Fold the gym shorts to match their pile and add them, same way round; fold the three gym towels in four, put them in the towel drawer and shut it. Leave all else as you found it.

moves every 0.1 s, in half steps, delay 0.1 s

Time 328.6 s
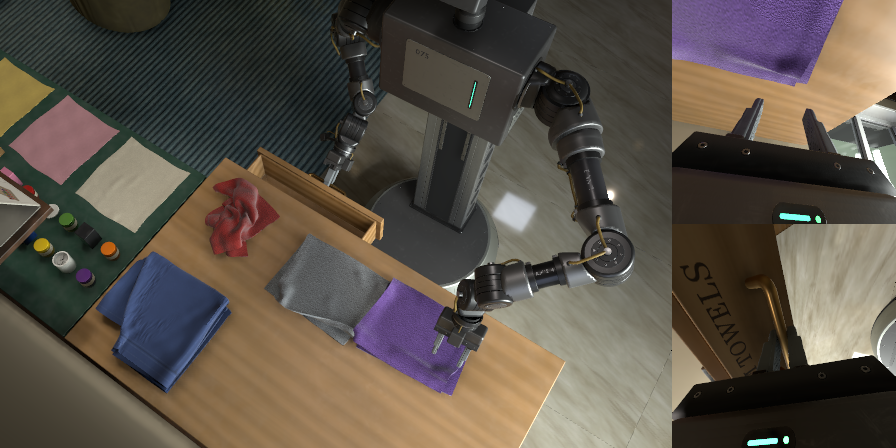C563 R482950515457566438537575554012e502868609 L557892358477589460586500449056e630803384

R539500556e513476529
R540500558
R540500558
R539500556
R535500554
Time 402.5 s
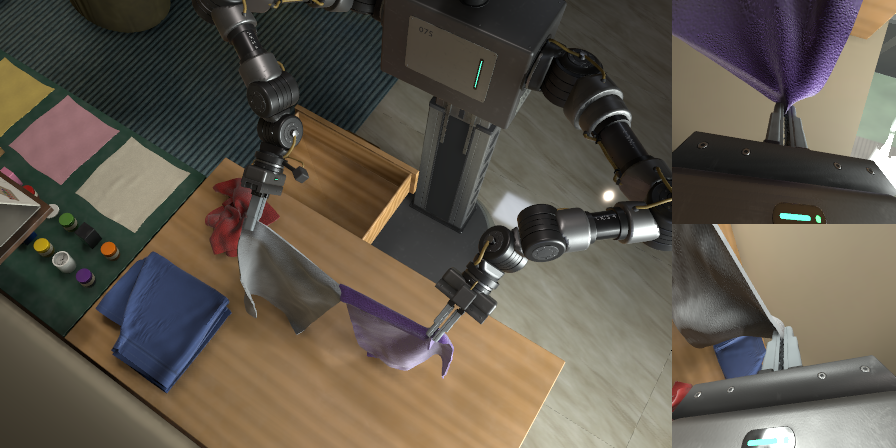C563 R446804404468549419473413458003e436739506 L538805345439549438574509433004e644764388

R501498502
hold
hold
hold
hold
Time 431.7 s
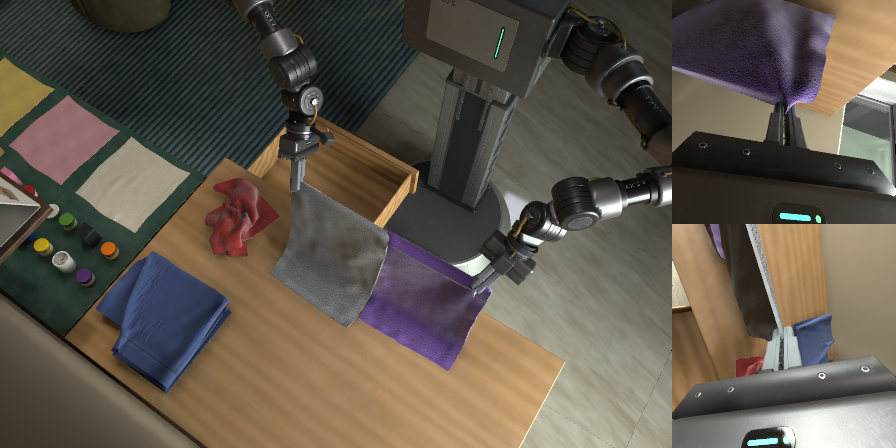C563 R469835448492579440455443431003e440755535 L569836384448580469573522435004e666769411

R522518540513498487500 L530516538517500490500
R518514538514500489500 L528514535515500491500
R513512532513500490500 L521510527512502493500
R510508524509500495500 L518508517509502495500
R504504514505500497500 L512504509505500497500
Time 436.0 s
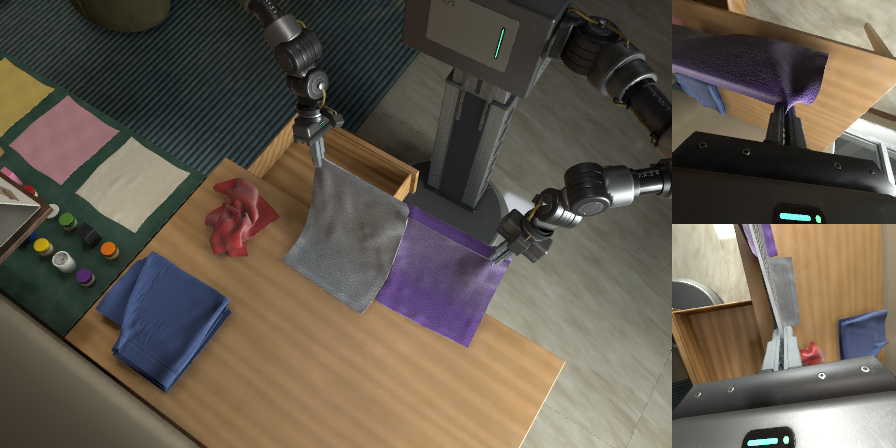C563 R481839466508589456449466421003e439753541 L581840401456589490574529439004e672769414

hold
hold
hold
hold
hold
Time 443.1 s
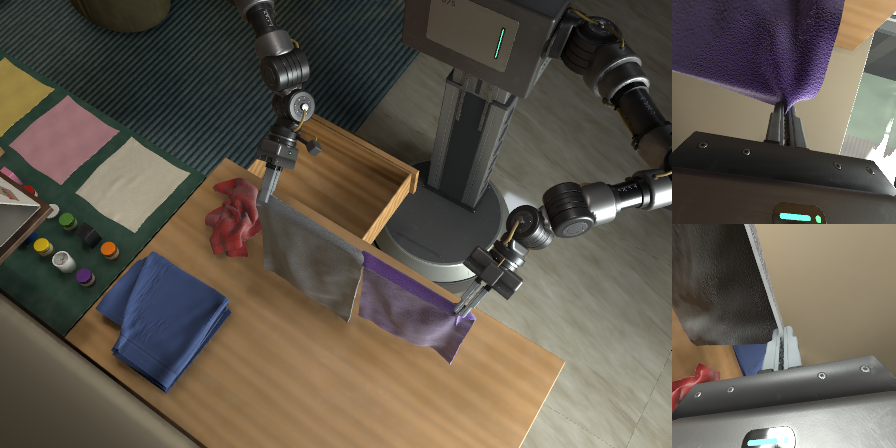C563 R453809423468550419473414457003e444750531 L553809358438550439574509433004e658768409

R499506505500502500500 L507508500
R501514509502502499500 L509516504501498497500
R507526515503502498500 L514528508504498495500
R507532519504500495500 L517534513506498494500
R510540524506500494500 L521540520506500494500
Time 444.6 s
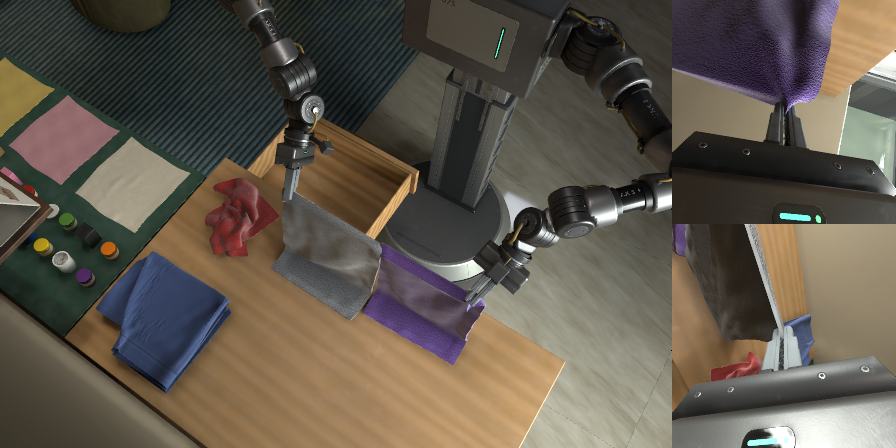C563 R465836441482570431460430440003e441759533 L565836375444570456573517434004e665774411

R517542536514498489500 L526542531515500491500
R517542536514498489500 L528542530515500491500
R517542536514500489500 L528542530514502492500
R518542538514500489500 L529544532515502491500
R518542538515498486500 L527542533517502490500
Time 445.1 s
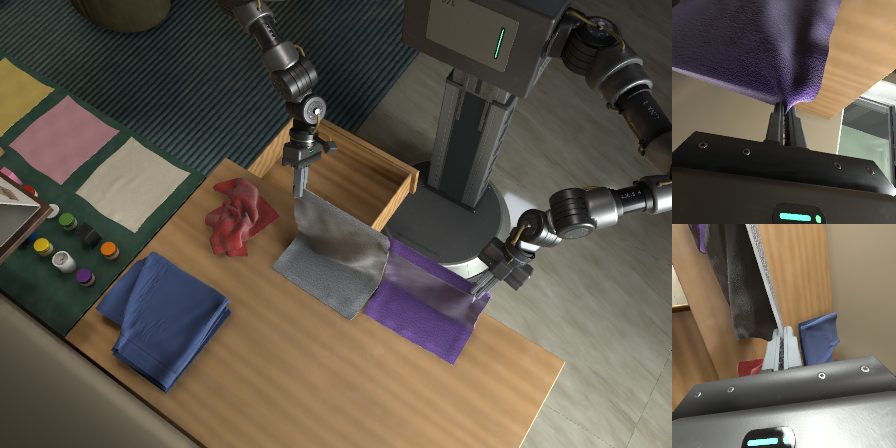C563 R470846449490578439455442433003e440762533 L570847383448579467573521435004e667776411

R518542538517498485500 L527542533517502490500
R516542537517498485500 L526542531518502491500
R516542537517498485500 L526544531520500490500e497502499
R517542536517500485500 L526542531520500490500
R518542538517500485500 L526540531520502490500
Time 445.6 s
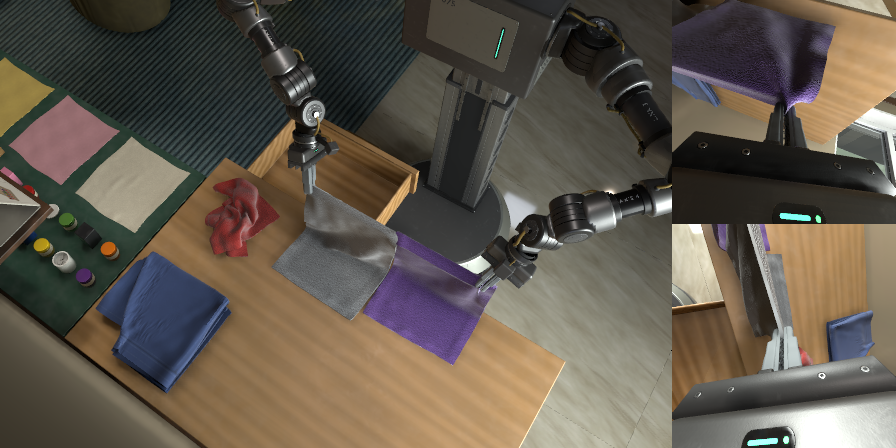C563 R476858458503587451449459424003e438767535 L576858393454587483574527438004e667778411

R518542538517498485500e498514501 L529542532520502490500
R518542538517498485500 L529542532520502490500
R517540536516498488500 L529542532520502490500
R515538533516500488500 L525538529517500490500
R514534531514500489500 L522534524515500491500
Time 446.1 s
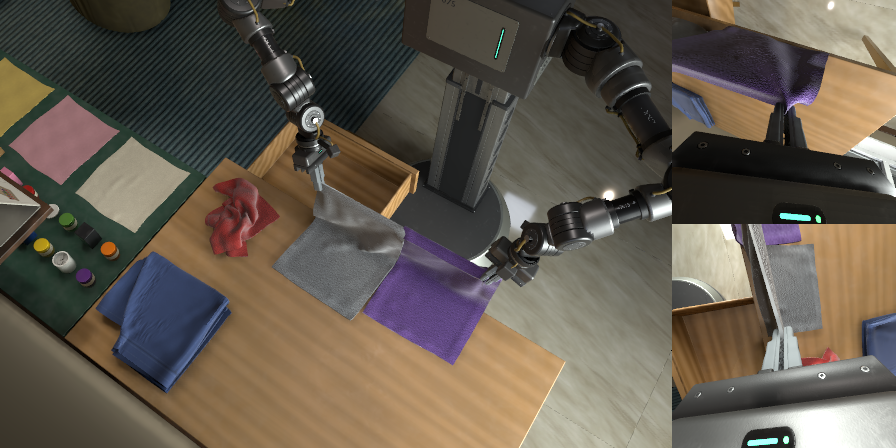C563 R481867465514591461446474420003e438772535 L581868400460591498575532442004e666781411

R509526527511500491500 L519528519512500493500
R505518520508500493500 L516518514509502495500
R501510513 L512510509
R498504508503500498500
hold
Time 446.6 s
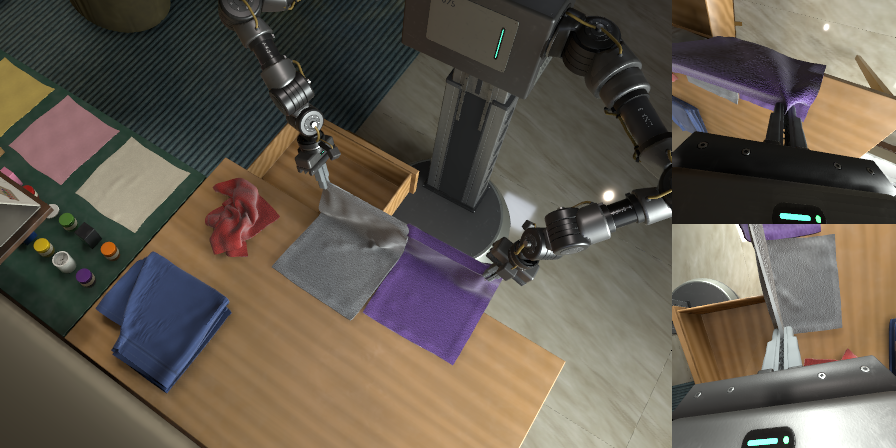C563 R484871469519592466445482418003e438775535 L584872404462593504575533443004e666783411

hold
hold
hold
hold
hold
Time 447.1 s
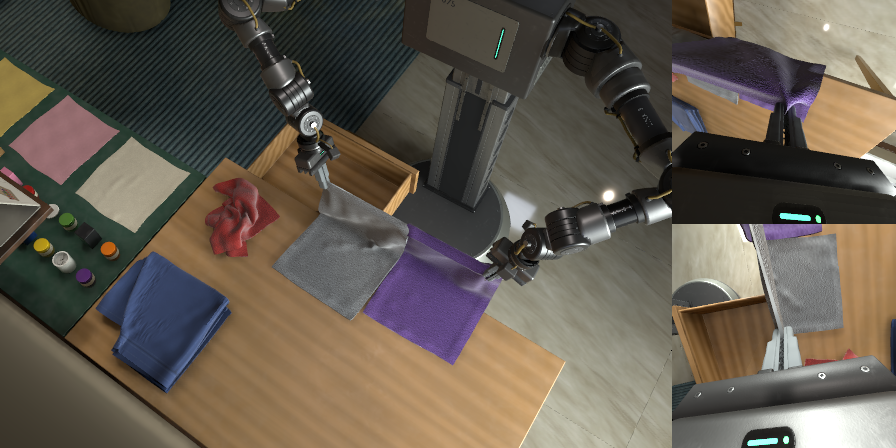C563 R484871469520592467445482418003e438775535 L584872404462593504575533443004e666783411

hold
hold
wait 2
R491502496 L502504492
R485504490 L498506485
R480508482 L492508479
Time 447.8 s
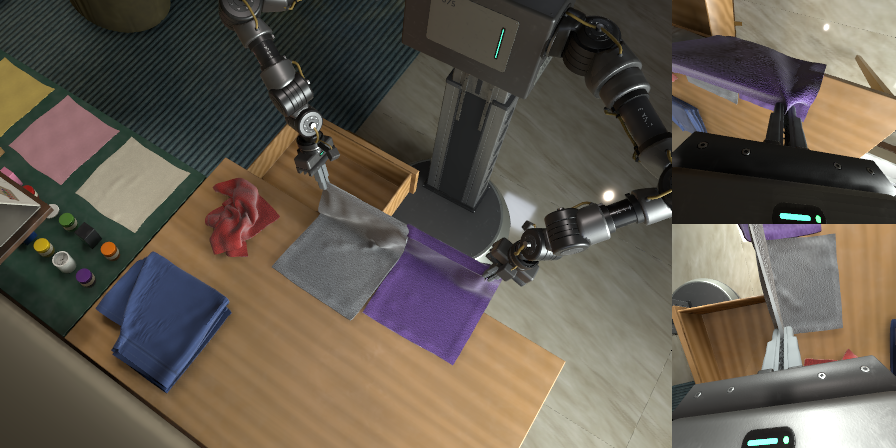C563 R483872468520592467445482418003e438775534 L583872403462593504575533443004e665783411

R474510476501500502500 L486512473497500499500
R471514471 L483516468
R468516470503498501500 L484516465
R468518470 L481518465498500501500
R468518470 L482520466497500502500
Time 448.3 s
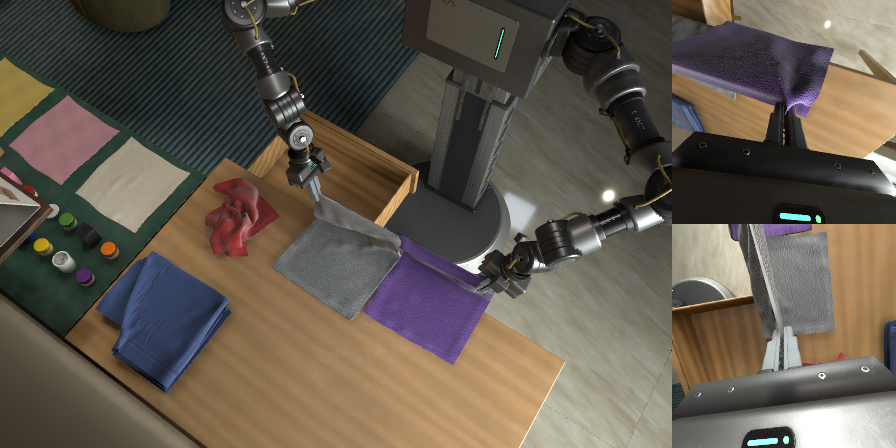C563 R477875460520592468446483417003e440778530 L577876395461592504575534443004e658786409

R468518470 L484522465496498500500
R470520469499502503500 L484522465494498501500e470506493
R470524469 L484524465494500501500e471508494
R469526472499500503500 L484526465494500501500
R470528474499500503500 L485528467494500501500
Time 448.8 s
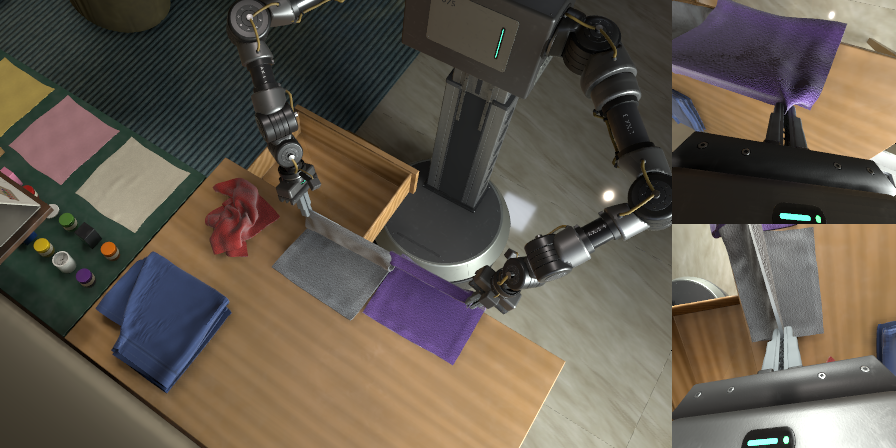C563 R470881451519592467447482418003e443782525 L571882387459591501574534442004e651789408

R470528474 L485528467494500501500
R472530473499502503500 L486530469494500501500
R472530473 L486532469494500501500
R473532474498500504500 L487532471494500501500
R472532477 L490532471494500501500
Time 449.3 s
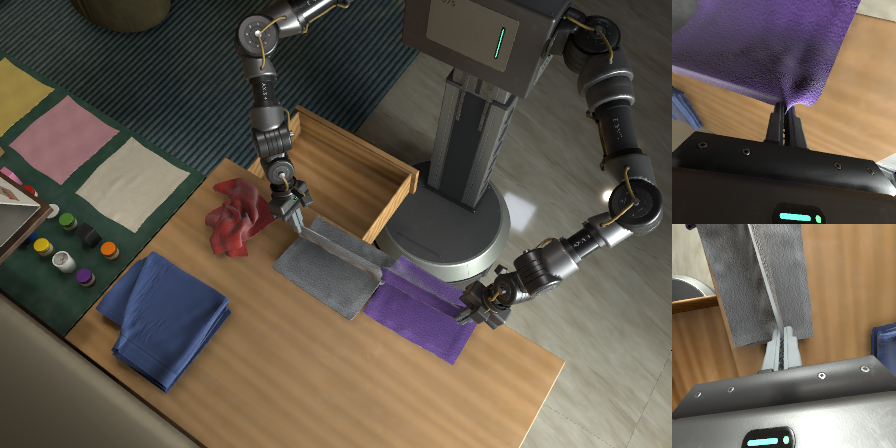C563 R464888443518592465447479418003e447788519 L566890380456590497573534440004e644795408

R473534479498500504500 L490534471491498501500
R475534478 L490536471491498501500
R475536478498502504500 L488536472492500502500
R473538479498502504500 L490538471492500502500
R476538480497502502500 L491540473492500502500
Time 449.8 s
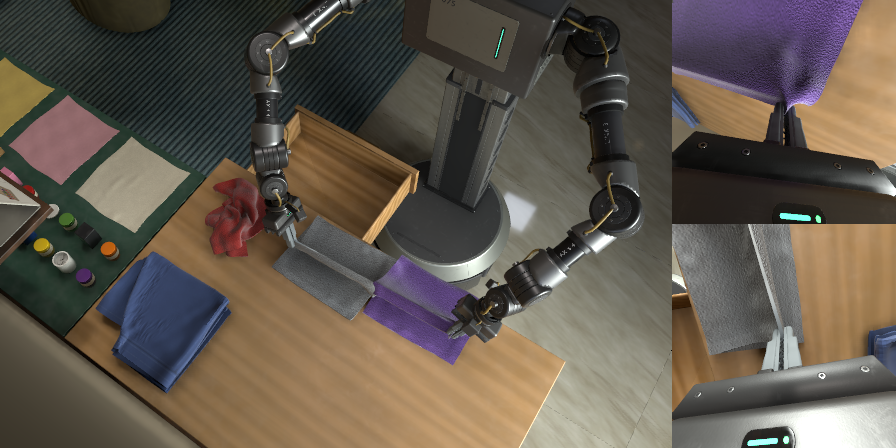C563 R459899436516591463447476418003e453797514 L561900373453588491572532439004e637802409

R477538481498500504500 L493540476492500502500
R477542486498500504500 L494542478492500502500
R480540486 L495542480492500502500
R481542488498502504500 L497544483494498501500
R481542488 L499544482494498501500
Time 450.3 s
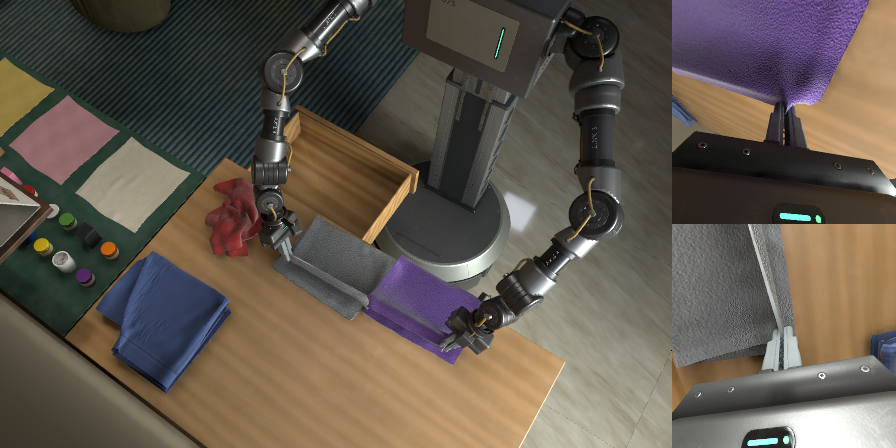C563 R456908432515591461448474419003e461807508 L558909369450586488571532437004e630811412

R483540492 L500542484494500501500
R484536493 L501538486
R486530497 L501530490495500499500
R487522498 L505522492
R489510502499502503500
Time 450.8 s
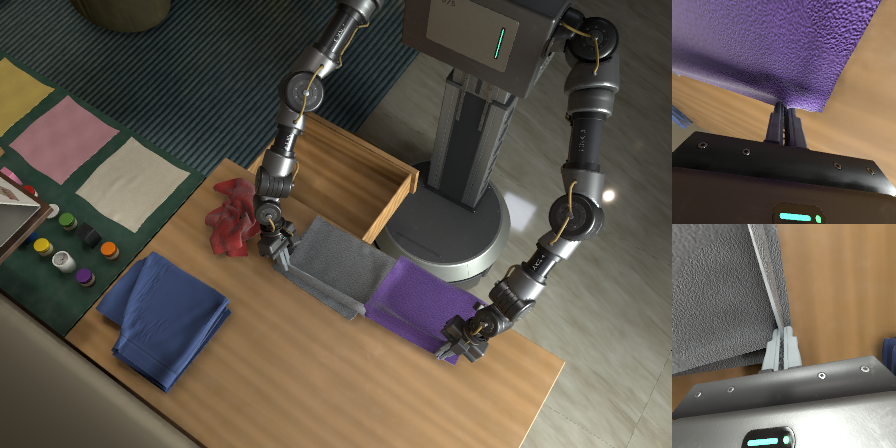C563 R454917429515591461448473419003e473818504 L556918367449585485570531436004e623819416

hold
L509502495
hold
hold
hold
R488496503500500500512 L513498490495498496514
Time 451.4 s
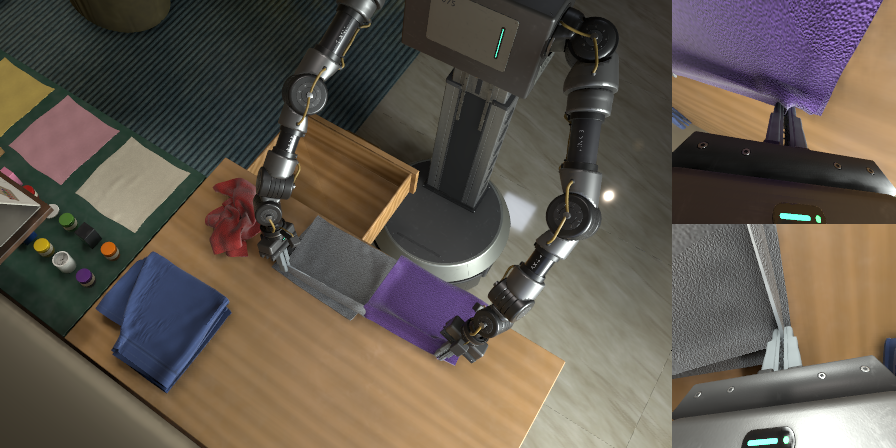C563 R454917429514591460448473419003e473818504 L556918367449585485571531436004e623819416

R486494499500502500527 L518496484493498492530
R483492499 L522496482492496491500
R492492495500500500531 L516494488493496492537
R495492491 L515496491495496491500
R498492492 L514494489496496493500
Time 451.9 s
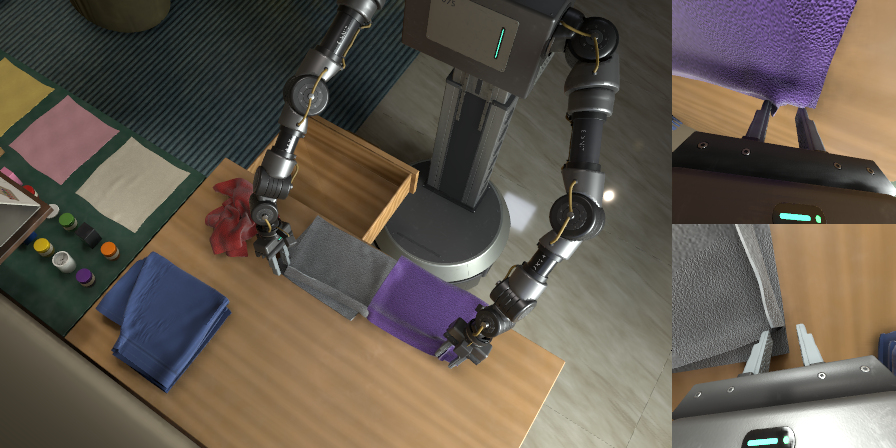C563 R451916429514591460447473420044e475819503 L560917364454586479574524437049e625817415

R497494495 L508496493497498495500
hold
hold
hold
hold
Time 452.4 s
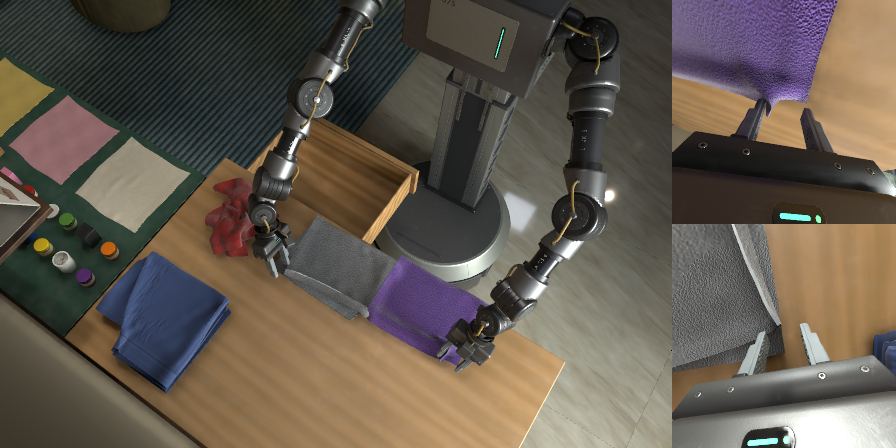C563 R451915428514591460447473420044e476820503 L562917363457587477575521438050e625816414

hold
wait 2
R499492503498500501503 L501490502500500500503
R500482504498500501508 L504480502502500499506
R500466504498502504500 L508466502
R504458507498502504506 L510458505501498497505
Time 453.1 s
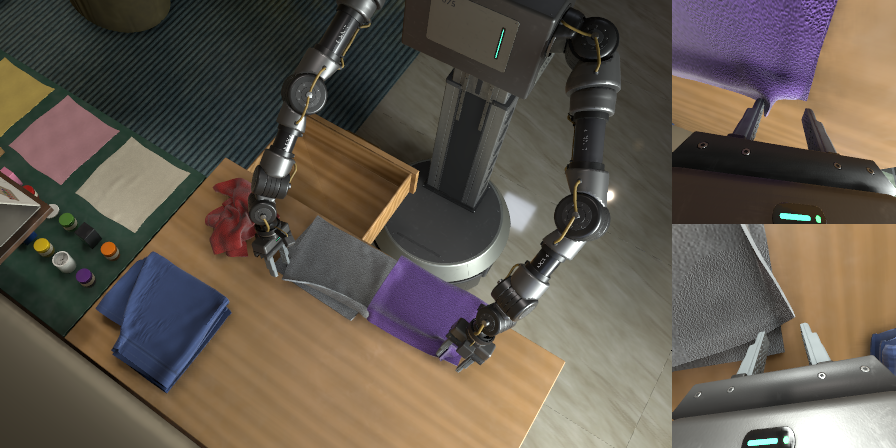C563 R451912428513590459447472420052e468813505 L562914363458588478575521438056e628813413

R503446510498500504500 L510450505501498497500
R505444509498500504505 L511448507501500497503
R505448509496500505500 L512450504502500496500
R504454507498500504503 L509454504
R501464506498500501500 L507464503
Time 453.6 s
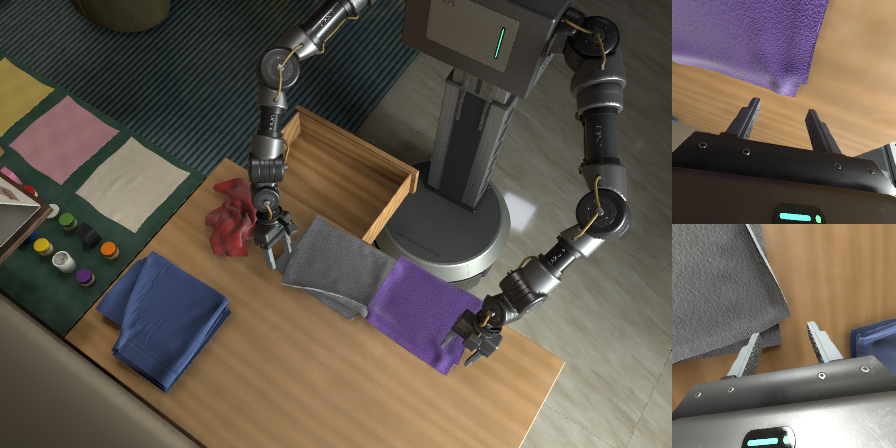C563 R452899430509590456448467421066e455800512 L565902364460589478577519439064e635803409

R500474504498500501500 L505474504502498499500e510476494
R500486504 L504486502e501482495
L501496502500500500503e498492497
hold
hold
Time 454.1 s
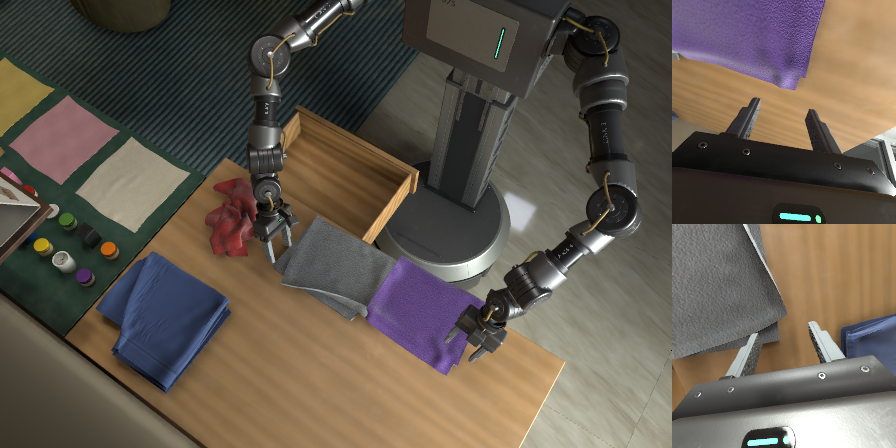C563 R452894431508589456448466422066e453797514 L566897365461589478577519439065e637799408

L500500500
hold
hold
R500500500 B504500503
B515500512
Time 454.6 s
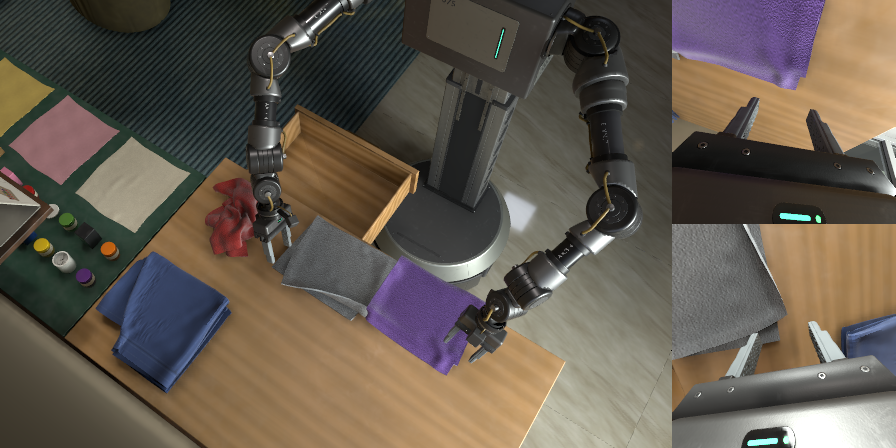C563 R452894431508589456448466422066e452797513 L566897365461589478577519439067e637799408

B528501521
R499506491 L500506493 B533501525
B527500520
R499502498 L499502498
hold
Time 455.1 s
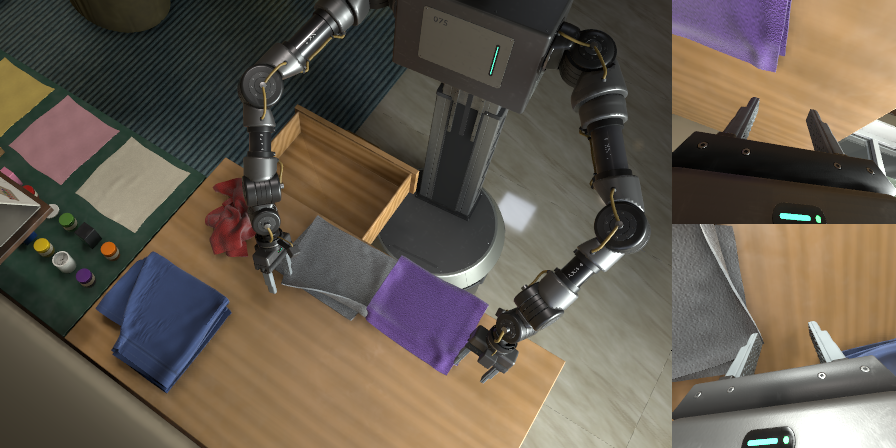C563 R453896408511590457454467418066e449797493 L571899350462590476581520445067e640799401

L504484521
hold
hold
hold
hold
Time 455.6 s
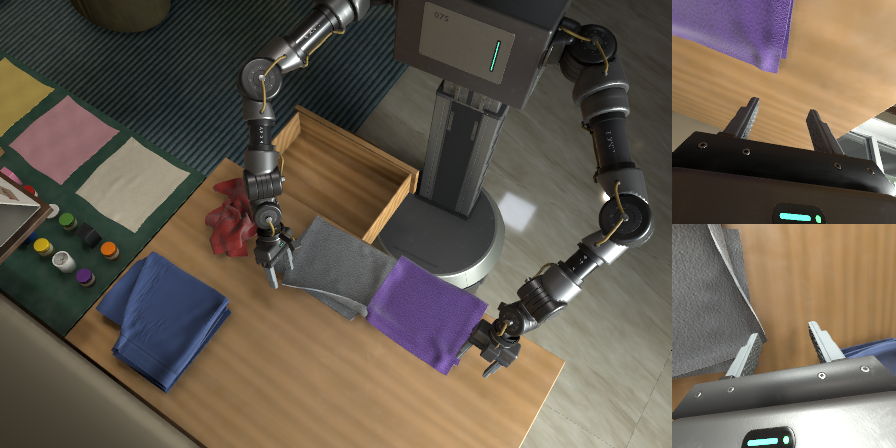C563 R455893413511589456454465418066e449796494 L573895354462589475581519445067e640799401

hold
hold
hold
hold
R503496505500504500500 L498494510501494502500
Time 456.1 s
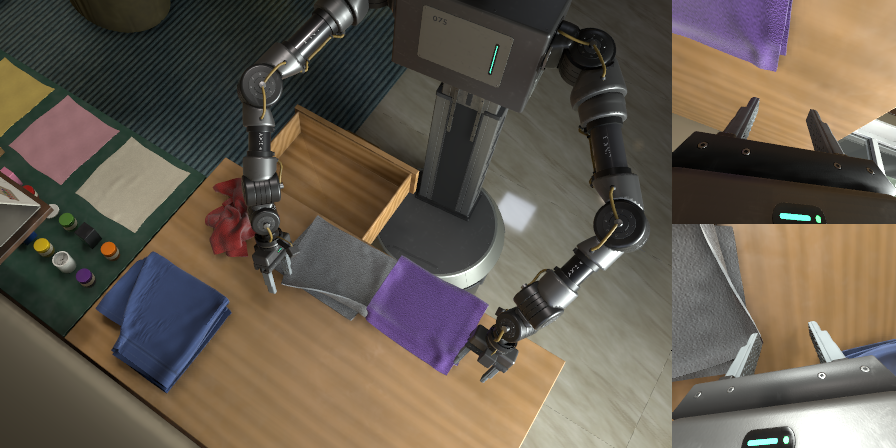C563 R454894411511589456454466418066e449797493 L572897353462589475581519445067e639799401

R497502499501508497500 L490498512505488504500
R495506498501512497500 L483496520507480505500
R495502503501514497503 L479490529510474506500
R496498509502518495500 L477484539511468508500
R496496509502520495500 L477482543512466510503
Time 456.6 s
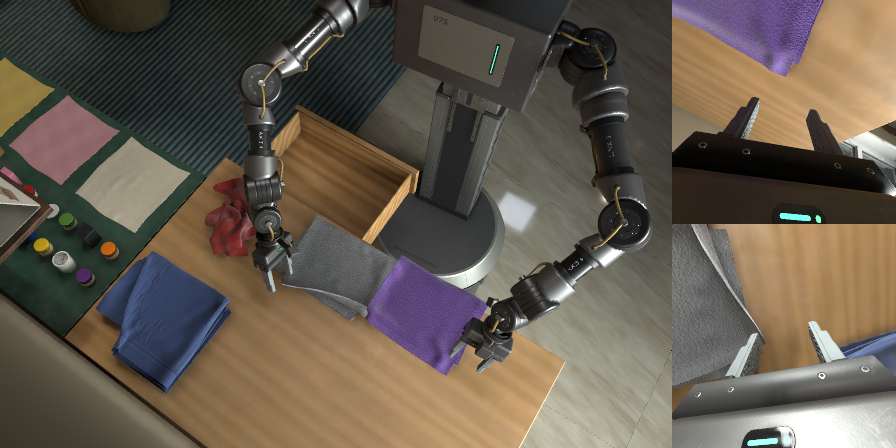C563 R453895412509589456444468424069e448797495 L568895359463589474589527463067e641800401

R495498507502522495500 L475486542513464511500
R496500505502522495500 L472488542514464511500
R494502505502520495500 L472490542514464511500
R495500507503520496500 L472488542512466510500
R496498509503522496500 L473490543512464510500
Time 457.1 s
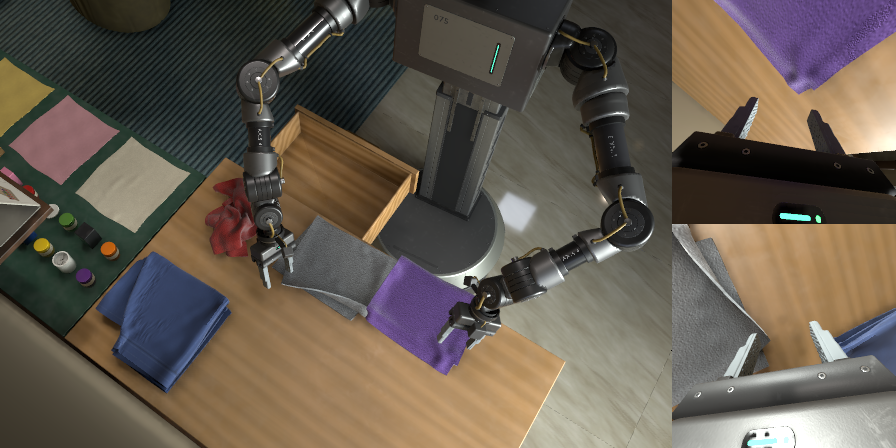C563 R452895413504590456429472435069e447798496 L561891370463589472593538496070e642802402

R497498508500522496503 L473492543514464511500
R495500507500520496500 L475494542514464511500
R495500507502520495500 L472496542514464509503
R497502506502522495500 L471498544512464510500e478510500
R497502506502522495500 L471498544513464511500
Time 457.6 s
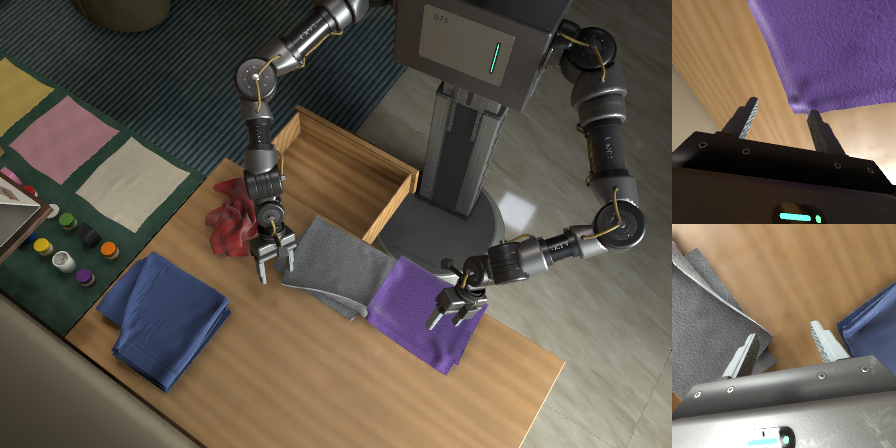C563 R451895415499590457415477452072e445799498 L553890382464589470583545534073e637806402

R496502509500522496500 L473500543513466511500
R496500509498524496500 L473500543511466512500
R496504509498526496500 L473500543511464512500
R495504507497524495500 L471500544511464512500
R495506507497524495500 L471502544511464512500
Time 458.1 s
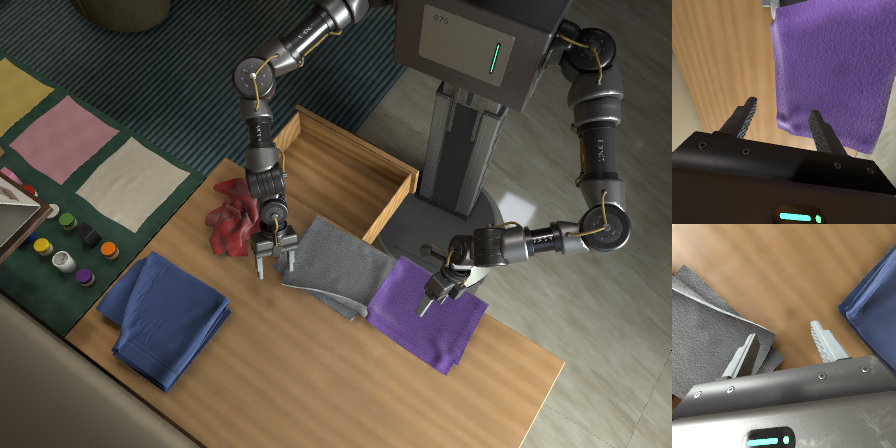C563 R449895418494590456406480472072e444801500 L546890394464588468562548562073e632811404

R496508509497524495500 L471504544511464512500
R497510511497524495500 L471502544511464512500
R496508509497524495500 L471502544511464512500
R496510509500524496500 L470500542510464511500
R497512508500524496500 L471502544510464511500
